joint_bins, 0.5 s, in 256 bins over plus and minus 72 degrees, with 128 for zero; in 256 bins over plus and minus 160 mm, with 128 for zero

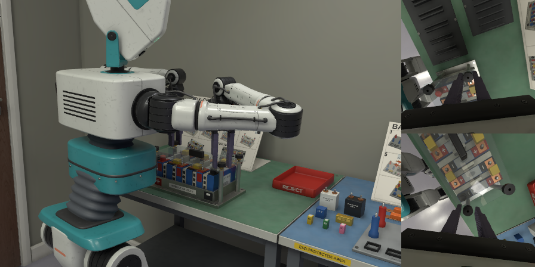R joints 87 55 -77 130 -85 99 -163, 338 -201 967, 0 0 -100, 86 -51 0, 38. L joints 96 32 -89 108 -84 92 163, 414 102 966, 0 0 -100, 100 -5 0, 27. Torso joints 358. Base. Camera -695 -1044 1399, 72 65 -24, 68 -73 3

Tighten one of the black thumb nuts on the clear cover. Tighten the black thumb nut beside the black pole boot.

128 128 128 128 128 128 143 29 127 128 129 128 128 129 112 29 128 128 128 128
